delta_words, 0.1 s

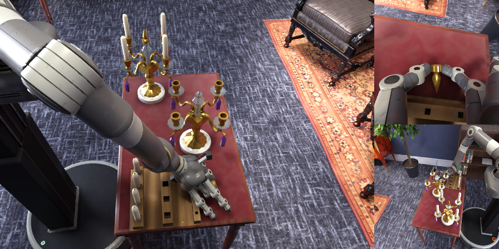R 106 896 461, 65 76 7, 19 -7 -98, 20, tips 0 -23 175, 30 110 169, 0 20 177, -30 112 167. Base. Camera 917, 2 78 63, 100 -2 0

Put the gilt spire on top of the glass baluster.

R left 1 up 4 near 1 tipaway 0 close 15t500507498i500496502m500491497r500492505 B500500500
